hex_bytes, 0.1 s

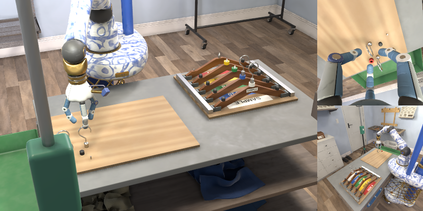R -271 798 1265, 1 100 1, -65 1 -76, 47, tips 0 -31 147, 27 16 146, -27 16 147. Base. Camera 921, -1 51 86, 100 2 0

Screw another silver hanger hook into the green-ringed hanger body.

7FF805879800800800B2E80083D8017E27F27FF8287F3801800800800
